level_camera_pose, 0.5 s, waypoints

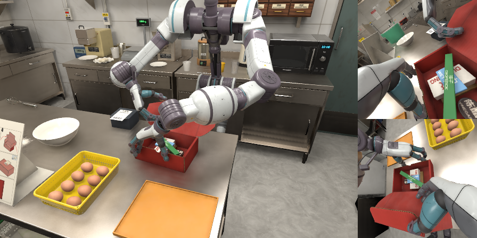R -101 495 999, 90 42 12, -25 72 -65, 75, tips 22 7 153, 30 105 154, 5 101 154. L -131 595 764, 1 100 1, 94 -1 -35, 116, tips 21 10 153, 30 -125 155, 6 -126 154. Base. Camera 1464, -1 49 87, 100 2 0
R475624500590542512475572435075t500500500i500500500m500500500 L467649441501600501594499465116t500500500i500500500m500500500 B500500500

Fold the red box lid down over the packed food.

R474627498589545511473569433065t500510500i500495500m501501501 L467649441501600501594500465115t501499500i500499500
